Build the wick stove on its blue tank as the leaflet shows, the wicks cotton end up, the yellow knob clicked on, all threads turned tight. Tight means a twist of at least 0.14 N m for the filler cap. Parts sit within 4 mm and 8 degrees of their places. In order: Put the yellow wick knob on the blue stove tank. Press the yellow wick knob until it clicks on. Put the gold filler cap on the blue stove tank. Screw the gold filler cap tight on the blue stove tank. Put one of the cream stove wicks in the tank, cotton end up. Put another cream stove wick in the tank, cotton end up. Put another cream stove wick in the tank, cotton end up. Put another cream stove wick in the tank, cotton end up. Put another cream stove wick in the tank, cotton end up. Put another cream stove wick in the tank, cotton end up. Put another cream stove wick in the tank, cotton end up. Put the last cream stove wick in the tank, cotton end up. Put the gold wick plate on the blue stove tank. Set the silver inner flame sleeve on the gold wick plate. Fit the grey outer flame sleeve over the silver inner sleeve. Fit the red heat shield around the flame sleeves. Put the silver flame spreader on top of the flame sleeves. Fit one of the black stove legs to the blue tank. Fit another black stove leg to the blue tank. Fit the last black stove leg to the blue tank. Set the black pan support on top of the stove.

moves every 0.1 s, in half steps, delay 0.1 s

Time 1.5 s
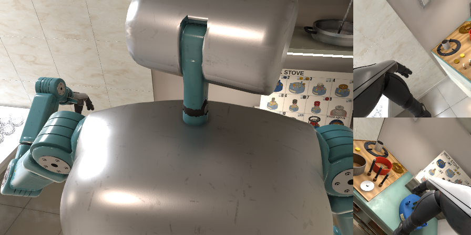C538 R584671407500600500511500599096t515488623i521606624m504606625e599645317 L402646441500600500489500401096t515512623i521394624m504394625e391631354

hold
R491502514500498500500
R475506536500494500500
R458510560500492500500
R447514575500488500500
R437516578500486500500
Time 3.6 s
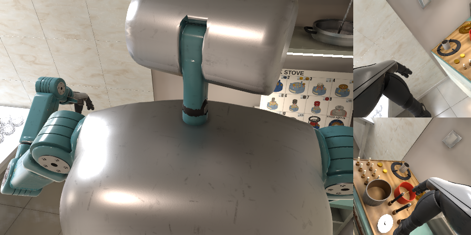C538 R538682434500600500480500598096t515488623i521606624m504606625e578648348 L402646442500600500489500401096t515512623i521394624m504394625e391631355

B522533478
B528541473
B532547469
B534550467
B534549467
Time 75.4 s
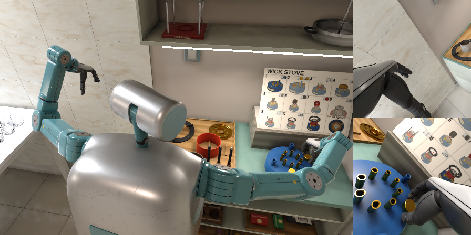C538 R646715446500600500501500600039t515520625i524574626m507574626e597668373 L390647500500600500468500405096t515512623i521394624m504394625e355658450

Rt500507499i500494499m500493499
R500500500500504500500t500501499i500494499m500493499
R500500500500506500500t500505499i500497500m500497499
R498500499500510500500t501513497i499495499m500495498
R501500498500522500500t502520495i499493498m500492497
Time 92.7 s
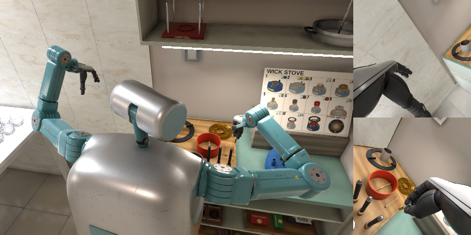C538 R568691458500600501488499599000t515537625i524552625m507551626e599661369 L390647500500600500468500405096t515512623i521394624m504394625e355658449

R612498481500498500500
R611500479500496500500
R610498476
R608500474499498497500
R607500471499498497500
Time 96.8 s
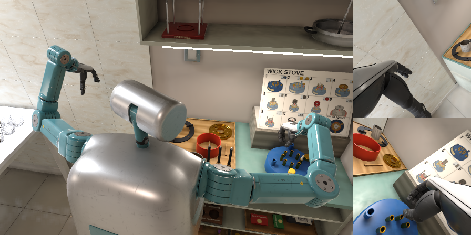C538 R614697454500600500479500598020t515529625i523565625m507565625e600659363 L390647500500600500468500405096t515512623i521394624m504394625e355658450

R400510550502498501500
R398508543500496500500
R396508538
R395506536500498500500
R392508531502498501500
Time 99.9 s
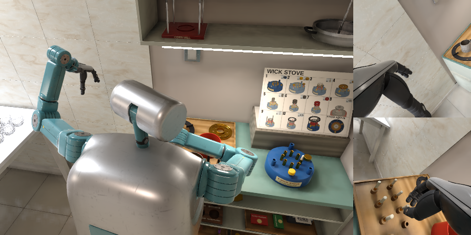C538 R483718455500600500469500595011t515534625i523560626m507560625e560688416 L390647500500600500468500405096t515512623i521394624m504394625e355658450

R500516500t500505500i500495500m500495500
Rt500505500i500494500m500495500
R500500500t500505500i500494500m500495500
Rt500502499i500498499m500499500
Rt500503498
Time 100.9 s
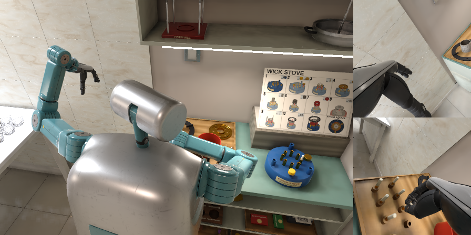C538 R483719455500600500469500595000t515539624i524554625m507555626e560689414 L390647500500600500468500405096t515512623i521394624m504394625e355658450

R515420505e509456524
R532414511
R561432519
R588458526
R605476526
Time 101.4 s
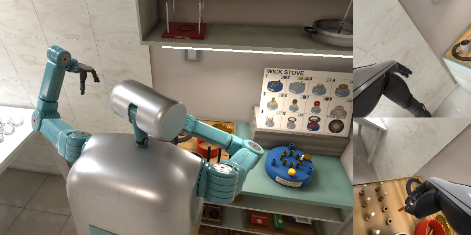C538 R493701459500600500469500595000t515540624i524554625m507555626e564680418 L390647500500600500468500405096t515512623i521394624m504394625e355658449

R609486522
R609488521
R611488517
R610486512
R611486510
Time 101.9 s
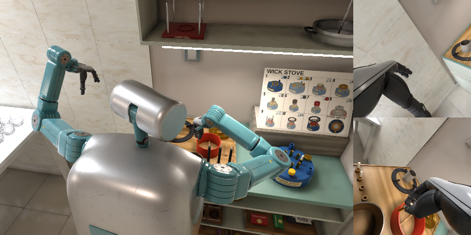C538 R522697464500600500468500595000t515540624i524554625m507555626e583675402 L390647500500600500468500405096t515512623i521394624m504394625e355658449

R609486508
R611488504
R610490500
R611490498e528474444
R611490496e522474448
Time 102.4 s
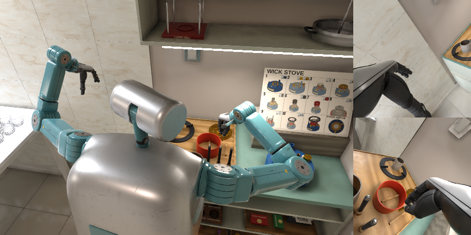C538 R551693466500600500468500595000t515540624i524554625m507555626e594669386 L390647500500600500468500405096t515512623i521394624m504394625e355658449

R611492492e516480453
R610494487e513484456
R611494485e510486463
R610496483e508486471
R608496480e506486477
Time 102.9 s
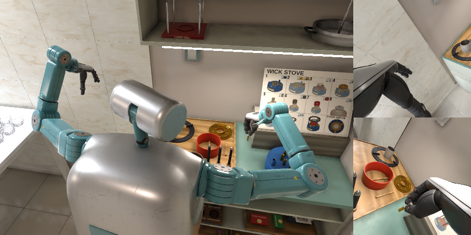C538 R581691463500600500469500595000t515540624i524554625m507555626e598664373 L390647500500600500468500405096t515512623i521394624m504394625e355658449

R608496476e505488480
R608496474e504490489
R605500471e503492497
R602500467e502492501
R587502469e501492503
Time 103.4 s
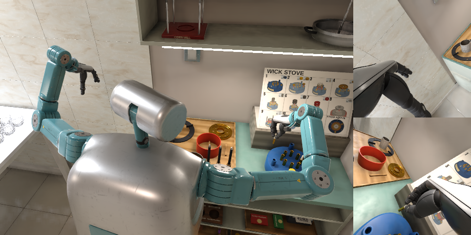C538 R610690456499600500468500595000t515540624i524554625m507555626e599661369 L390647500500600500468500405096t515512623i521394624m504394625e355658450

R564506473
R535506485499498497500
hold
hold
hold
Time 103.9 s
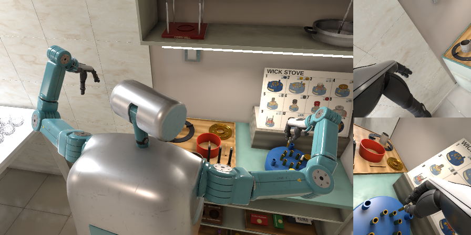C538 R621691452500600500468500595000t515540624i524554625m507555626e599660369 L390647500500600500468500405096t515512623i521394624m504394625e355658449

R500500500
R500502500
R503516499
R503532499
R503534499
R500530500499500502500
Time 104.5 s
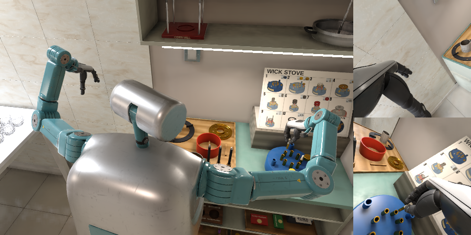C538 R622695451500600500468500595000t515540624i524554625m507555626e599661369 L390647500500600500468500405096t515512623i521394624m504394625e355658449

R500530500
R498534499
R499536496
R499536496
R499522497
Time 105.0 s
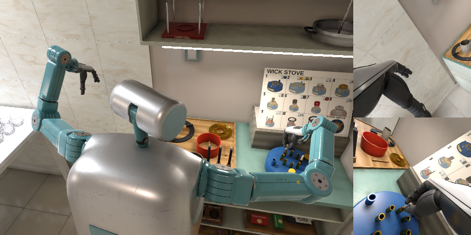C538 R622704451500600499468500595000t515540624i524554625m507555626e599664368 L390647500500600500468500405096t515512623i521394624m504394625e355658449

R498508499
hold
hold
R500498500t500502500
Rt500499500i500501500m500502499
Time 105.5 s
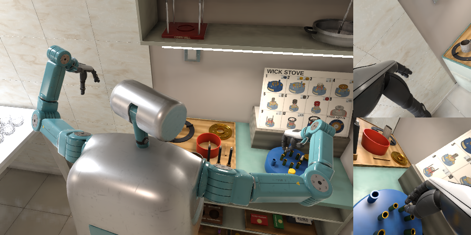C538 R621707451500600500468500595000t515540624i524554625m507555626e599665367 L390647500500600500468500405096t515512623i521394624m504394625e355658449

R500496500t500494500i500506500m500506500
R500494500t500491500i501510500m500509500
R500478500t500491500i500508500
R497460501
R483454507
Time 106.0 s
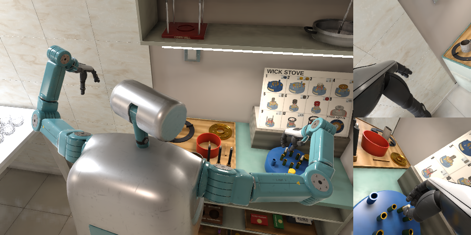C538 R621703451500600500468500595018t515531624i524563625m507563625e599664367 L390647500500600500468500405096t515512623i521394624m504394625e355658449

R461462514500498500500
R438480525500496500500
R420496530500496500500
R405506531500494500500e499504502
R399508531502494501500e499506504
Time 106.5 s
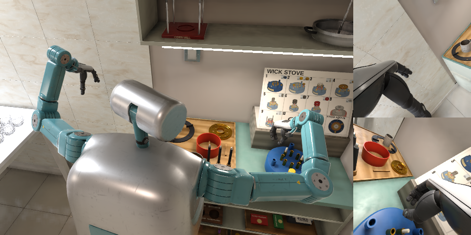C538 R607697456500600499465501594020t515529624i524564625m507564625e599663368 L390647500500600500468500405096t515512623i521394624m504394625e355658449

R393508529502494501500e497510514
R392510526e495512520
R390508524500494500500
R392506520499494502500
R390506517501494503500
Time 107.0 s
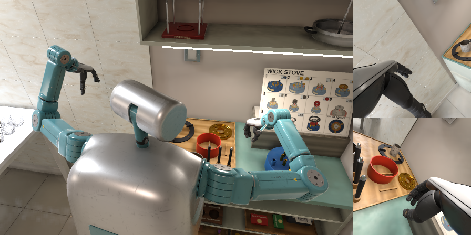C538 R578699463501600500460501592020t515529624i524564625m507564625e598665372 L390647500500600500468500405096t515512623i521394624m504394625e355658450

R389508515502494501500
R390508511500494500500
R391508509500494500500
R390508507500494500500
R388508506
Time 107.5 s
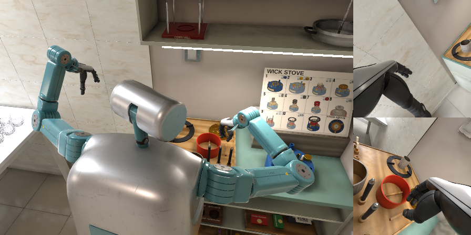C538 R548701466501600500456500590020t515529624i524564625m507564625e594671383 L390647500500600500468500405096t515512623i521394624m504394625e355658449

R389510502499496502500
R390510500499494502500e465518558
R391510496502494501500
R390512494502494501500
R389514491500494500500
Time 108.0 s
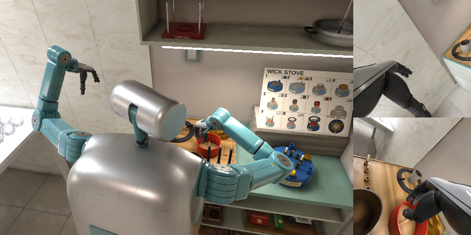C538 R519704466500600500452500588020t515529624i524564625m507564625e585677398 L390647500500600500468500405096t515512623i521394624m504394625e355658450

R390514488500494500500
R391514486500494500500
R392516482500494500500
R393520480500494500500
R398524478502494501500
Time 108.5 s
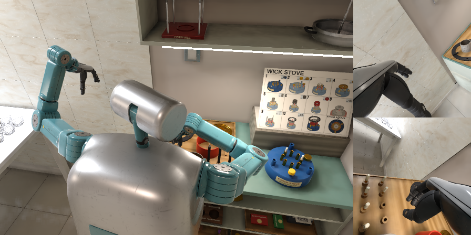C538 R490708462501600500447500585020t515529624i524564625m507564625e568683413 L390647500500600500468500405096t515512623i521394624m504394625e355658450

R417526478
R441528482499496502500
R470518490
R491506497
hold
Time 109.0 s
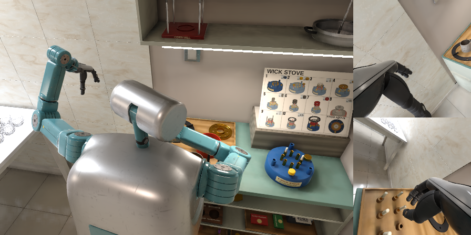C538 R473714458500600500445500583020t515529624i524564625m507564625e554689419 L390647500500600500468500405096t515512623i521394624m504394625e355658450

R500500500
R500502500t500502500i500497500m500497500
R498514499t500505500i500495500m500495500
R498526499i500495500m500495500e502506494
R498530499i500495500m500495500
R500526500t500503500i500495500m500495500
R500516500t500503500i500495500m500495500
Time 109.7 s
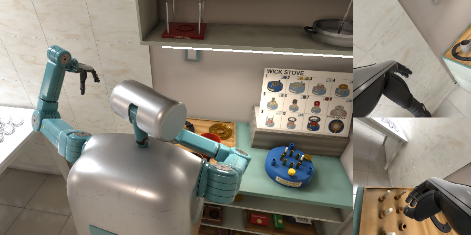C538 R473719457500600500445500583009t515534624i524558626m507558625e554691417 L390647500500600500468500405096t515512623i521394624m504394625e355658450

Rt500503500i500494500m500494500
Rt500504501i500495500m500495500
R500500500
Rt500502499i499498499m499499499
hold
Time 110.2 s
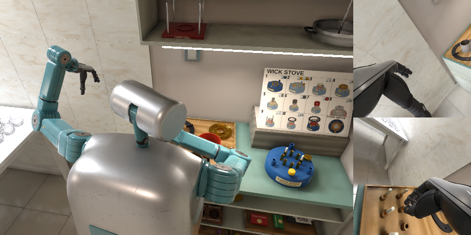C538 R473720457500600500445500583000t516537625i525552626m507552626e554691417 L390647500500600500468500405096t515512623i521394624m504394625e355658450

hold
R500496500
R500472500
R504442501
R518420504
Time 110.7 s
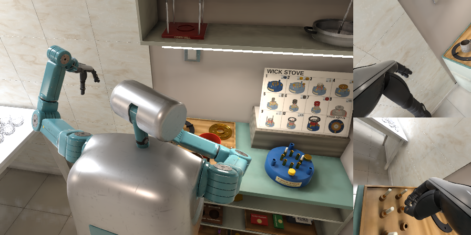C538 R473718457500600500445500583000t515537624i524552625m506552625e554690417 L390647500500600500468500405096t515512623i521394624m504394625e355658450

R535414503
R567432508
R594458511
R607478509
R610486506t500503500i500498500m500499500
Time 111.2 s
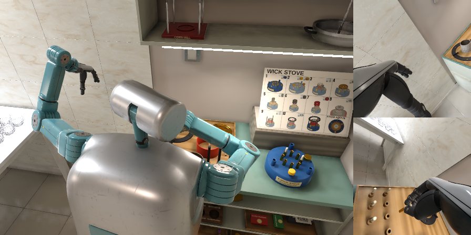C538 R486700459500600500445500583000t515537624i524552625m506552625e563681418 L390647500500600500468500405096t515512623i521394624m504394625e355658450

R611488504
R611488502e574476432
R611488498i499497499m500497499
R612486494
R611488492
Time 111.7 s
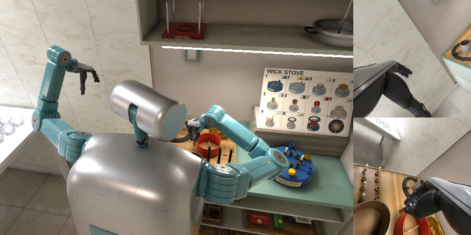C538 R516696460500600500444500583000t515537625i524551626m506552625e583676400 L390647500500600500468500405096t515512623i521394624m504394625e355658450

R610488489
R610488487
R611490485
R610492483
R610492481
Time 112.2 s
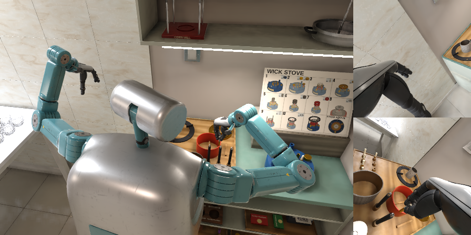C538 R545693457499600500444499583000t515537625i524551626m506551625e595670380 L390647500500600500468500405096t515512623i521394624m504394625e355658450

R609492478
R608492476
R607494471
R608496469
R607496467
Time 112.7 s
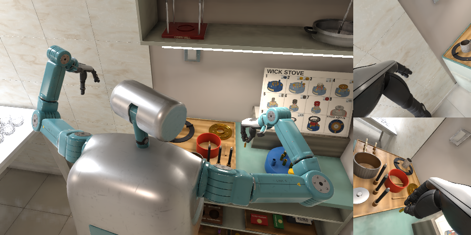C538 R575691451499600500445499583000t515537625i524551626m506551625e599663365 L390647500500600500468500405096t515512623i521394624m504394625e355658450

R605496464501502498500
R604498462
R603498459
R602498457e501486490
R598500453e502486494
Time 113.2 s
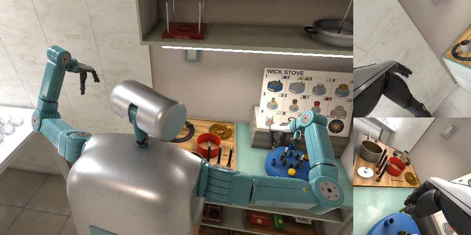C538 R603690442500600501445499584000t515537625i524551626m506551625e600659357 L390646500500600500468500405096t515512623i521394624m504394625e355658450

R582504458
R562508466
R534504482
hold
R500500500
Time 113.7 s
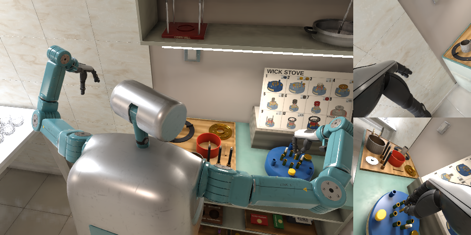C538 R622691432500600501445499584000t515537625i524551626m506551625e600657356 L390646500500600500468500405096t515512623i521394624m504394625e355658450

hold
R500504500
R497518501
R497532503
R497536503
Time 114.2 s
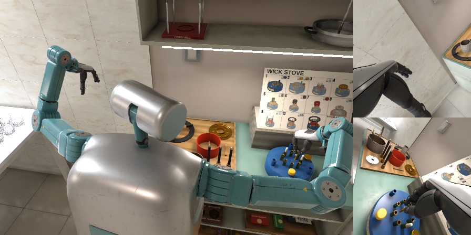C538 R622692432500600501445499584000t515537625i524551626m506551625e600657356 L390647500500600500468500405096t515512623i521394624m504394625e355658450

R499532502
R500532500
R500534500
R502538501
R502536501
